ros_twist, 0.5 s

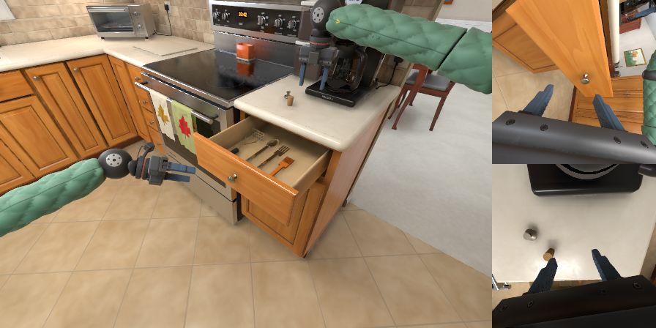R 909 -281 272, 0 0 -100, -56 -83 0, 66. L 657 159 74, 14 -91 -38, -41 -41 82, 75. Camera 147 -3 550, 76 -4 -65, -5 -100 0

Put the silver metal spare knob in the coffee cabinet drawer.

right_twist: {linear: {x: 0.144, y: 0.115, z: -0.019}, angular: {x: 0.00, y: 0.00, z: -0.32}}
right_gripper: {position: 0.062}
left_twist: {linear: {x: -0.001, y: 0.001, z: 0.001}, angular: {x: 0.00, y: 0.00, z: 0.01}}
left_gripper: {position: 0.075}
